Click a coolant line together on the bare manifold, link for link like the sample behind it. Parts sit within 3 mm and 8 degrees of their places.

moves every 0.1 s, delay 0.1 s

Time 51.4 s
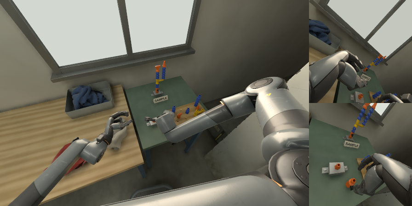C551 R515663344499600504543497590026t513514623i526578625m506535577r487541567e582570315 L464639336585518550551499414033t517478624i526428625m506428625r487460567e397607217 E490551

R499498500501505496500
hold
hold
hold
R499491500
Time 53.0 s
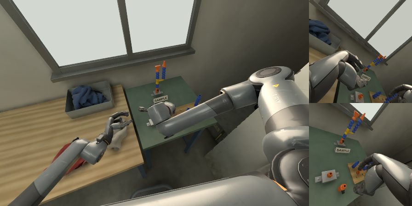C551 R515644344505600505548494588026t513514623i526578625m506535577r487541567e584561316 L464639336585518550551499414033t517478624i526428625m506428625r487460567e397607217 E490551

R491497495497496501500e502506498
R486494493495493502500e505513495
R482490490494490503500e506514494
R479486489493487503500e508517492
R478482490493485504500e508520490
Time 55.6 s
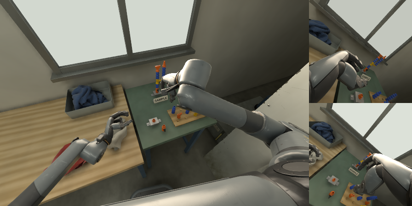C551 R515599345500600506467494594028t515517624i526576625m506547608r487541567e601591289 L464639336585518550551499414033t517478624i526428625m506428625r487460567e397607217 E490551

R499533500500513500500m500525515
R500546499500516500500m500510504
R500549499500518500500
R499550499500518500500
R499551499500518499500
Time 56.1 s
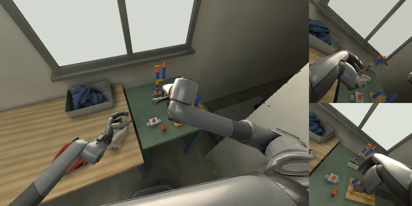C551 R515620344501600506493494600039t517519623i526575625m506574624r487541567e597600284 L464639336585518550551499414033t517478624i526428625m506428625r487460567e397607217 E490551

R499551499500518499500e486518491
R499550500501517500500e485516491
R500549500501517500500e483517491
R500549499500517500500e481518491
R499548499500517500500e480516492
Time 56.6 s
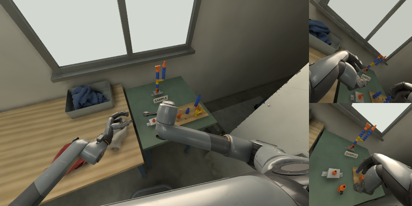C551 R515650344504600505529494595039t517519623i526575625m506575625r487541567e588610279 L464639336585518550551499414033t517478624i526428625m506428625r487460567e397607217 E490551

R499544499500516500500e480514493
R500534499500512500500
R500523500500508500500
R500511500
hold
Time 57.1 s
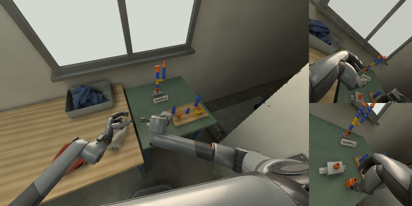C551 R515666344505600504547494588039t517519623i526575625m506575625r487541567e580615276 L464639336585518550551499414033t517478624i526428625m506428625r487460567e397607217 E490551

hold
hold
hold
R501505501500501500500t500505500i499494500m500495500
R501510501500502501500t501514498i499493499m500494499r500500499
R501513501t500502500i500498500m500498500r500499500
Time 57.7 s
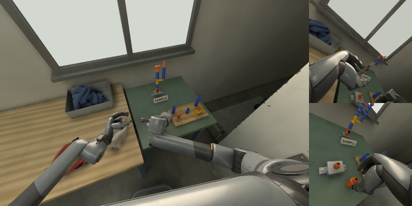C551 R515668344504600504548494587031t517523623i526571625m506571624r487541567e580615276 L464639336585518550551499414033t517478624i526428625m506428625r487460567e397607217 E490551

R501515500500501500500t500506499i500496499m500497499
R500515500t502518495i499489498m500490497r500500498
R500512500t500503500i500497500m500498500r500500499
R500506500t500494501i500503501m500502501r500501500
Rt499487503i501507501r500500501
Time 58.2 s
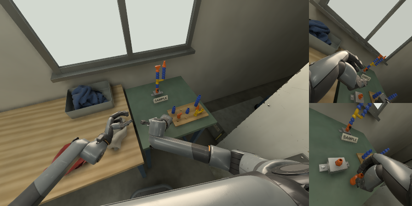C551 R515675344505600504549494587014t518534621i525564624m506565623r487540565e578616275 L464639336585518550551499414033t517478624i526428625m506428625r487460567e397607217 E490551

Rt499491502r500500501
Rt500497500i500501500
hold
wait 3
R501501501t500505500i499495500m500495500
R502501502500499500500t500510500i499489500m500489500
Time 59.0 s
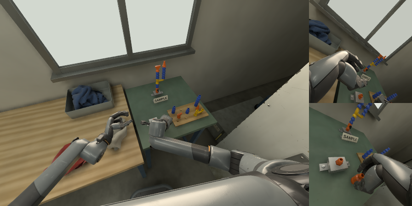C551 R515675344505600504549494587029t517524623i526570625m506569624r487540566e578616275 L464639336585518550551499414033t517478624i526428625m506428625r487460567e397607217 E490551

Rt500511500i499489500m500489500
Rt500504499i500497499m500498499
Rt500504499i500500499m500500499r500500499
Rt501508498i500497499m500496498r500500498
Rt500507499
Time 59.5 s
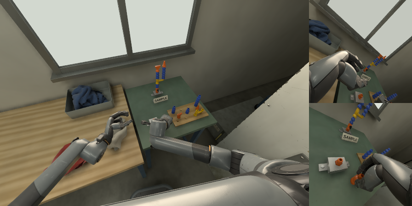C551 R516675345504600504548494587014t517531623i525562624m506563624r487540566e579616275 L464639336585518550551499414033t517478624i526428625m506428625r487460567e397607217 E490551

hold
Rt500505499
R501500500
R500493500m500495498
R499485501e503497505
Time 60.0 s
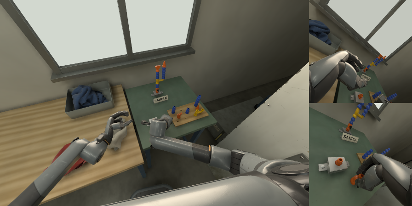C551 R516674345504600504548495587011t517533623i525560624m506562625r487540565e579616275 L464639336585518550551499414033t517478624i526428625m506428625r487460567e397607217 E490551

R492477506500499500500t501506498i500498499m500495498r500500499
R483473513500498500500t501507498i500497499m500494498
R473475520500497500500t501508498
R468479524500497500500t501509497i500496499m500493497r500501499
R471486521500497500500t501510497
